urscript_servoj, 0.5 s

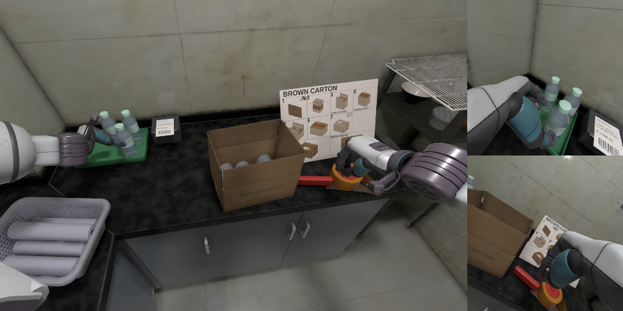R joints 72 57 -69 122 37 -49 43, 665 -121 208, 24 13 -96, 83 48 27, 0, tips 20 52 152, 31 65 155, 5 65 154. L joints 81 92 -99 110 10 -48 161, 592 675 132, 67 -12 -73, -17 -99 1, 63, tips 22 -16 153, 30 -100 154, 6 -100 154. Torso joints 524. Base. Head 20 46. Camera 157 28 700, 65 24 -72, 35 -94 0
servoj([1.2549, 0.9939, -1.1978, 2.1291, 0.6473, -0.8609, 0.7515]) # right
rq_move(255) # right
set_thumb([0.020, 0.052, 0.152]) # right
set_index([0.031, 0.065, 0.155]) # right
set_middle([0.005, 0.065, 0.154]) # right
servoj([1.4100, 1.6066, -1.7233, 1.9174, 0.1693, -0.8456, 2.8161]) # left
rq_move(119) # left
set_thumb([0.022, -0.016, 0.153]) # left
set_index([0.030, -0.100, 0.154]) # left
set_middle([0.006, -0.100, 0.154]) # left
set_torso([0.524])
set_base([0.000, 0.000, 0.0000])
set_head([0.3578, 0.7992])

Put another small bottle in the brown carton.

servoj([1.2546, 0.9955, -1.1972, 2.1317, 0.6465, -0.8612, 0.7526]) # right
set_thumb([0.021, 0.054, 0.152]) # right
set_index([0.030, 0.063, 0.154]) # right
servoj([1.3760, 1.4950, -1.7271, 1.8110, 0.1370, -0.8423, 2.8715]) # left
rq_move(96) # left
set_thumb([0.022, -0.011, 0.153]) # left
set_index([0.030, -0.105, 0.154]) # left
set_middle([0.006, -0.105, 0.154]) # left
set_base([0.000, 0.000, -0.0001])
